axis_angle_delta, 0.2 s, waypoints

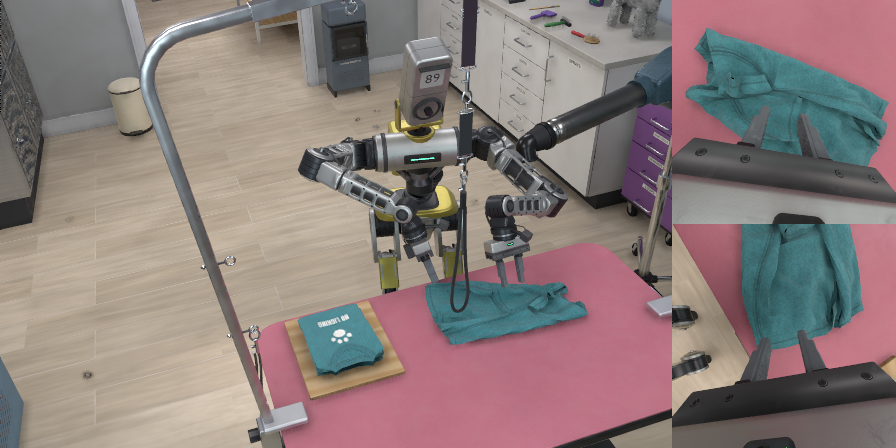R 504 -32 971, 31 32 -90, 95 1 33, 38. L 574 175 988, 42 12 -90, 28 -96 0, 40. Base. Camera 1963 -279 2189, -82 -1 -57, 5 100 -8

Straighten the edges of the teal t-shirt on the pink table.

right position: -1.7 -0.1 0.0; rotation: -0.64 0.06 0.77 8.4
left position: 0.8 -1.9 -0.2; rotation: -0.29 0.92 -0.27 3.7
base: 0.0 0.0 0.0
